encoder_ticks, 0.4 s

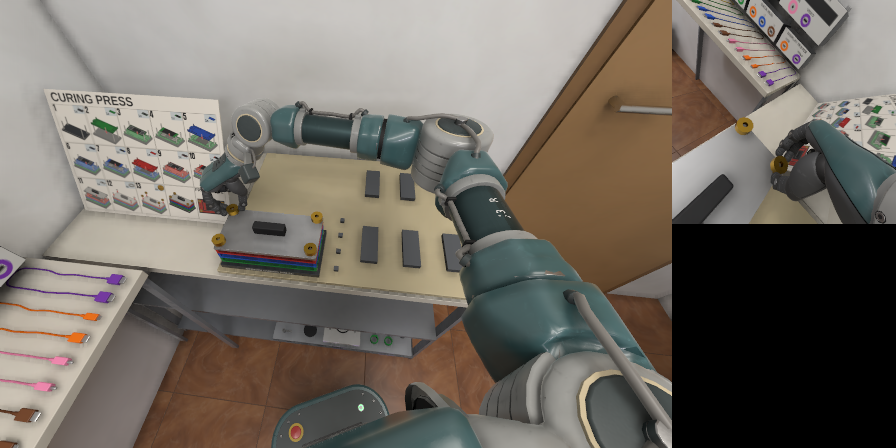R joints 82 23 -87 82 99 -55 -28, 563 90 108, 0 1 -100, 15 99 1, 23, tips 15 27 124, 24 65 126, 6 65 125, -10 40 66, -21 39 60. Torso joints 603. Base. Head -17 53. Camera 125 -24 565, 57 -17 -80, -29 -96 0
2981,2310,1064,2985,3172,1420,1735,23,15,27,124,24,65,126,6,65,125,-10,40,66,-21,39,60,603,0,0,2048,1853,2655

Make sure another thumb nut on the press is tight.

2981,2310,1064,2985,3172,1420,1735,5,16,45,119,23,56,123,6,56,122,-10,40,64,-21,39,58,603,0,0,2048,1854,2655
